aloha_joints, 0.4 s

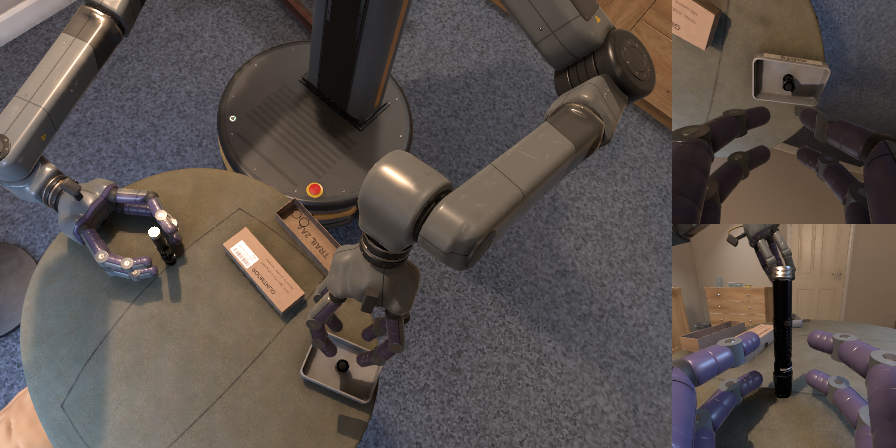R joints 41 -7 -19 44 98 -85 -7, 649 205 46, -24 97 1, 97 24 2, 46, tips 22 -32 176, 22 33 175, -22 32 175, -22 -33 175. L joints -20 65 31 109 -123 84 122, 564 538 145, 39 20 -90, -46 89 0, 27, tips 22 23 176, 22 -23 176, -22 -23 176, -22 23 176. Torso joints 538. Camera 731 563 894, -35 -19 -92, -67 74 10
[-0.341, 1.141, 0.539, 1.904, -2.154, 1.464, 2.129, 0.18, 0.022, 0.023, 0.176, 0.022, -0.023, 0.176, -0.022, -0.023, 0.176, -0.022, 0.023, 0.176, 0.712, -0.124, -0.336, 0.762, 1.718, -1.488, -0.116, 0.30, 0.022, -0.032, 0.176, 0.022, 0.033, 0.175, -0.022, 0.032, 0.175, -0.022, -0.033, 0.175, 0.538]

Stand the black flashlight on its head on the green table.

[-0.342, 1.140, 0.540, 1.904, -2.154, 1.464, 2.128, 0.18, 0.022, 0.023, 0.176, 0.022, -0.023, 0.176, -0.022, -0.023, 0.176, -0.022, 0.023, 0.176, 0.687, -0.049, -0.304, 0.871, 1.737, -1.547, -0.044, 0.30, 0.022, -0.032, 0.176, 0.022, 0.033, 0.175, -0.022, 0.032, 0.175, -0.022, -0.033, 0.176, 0.538]
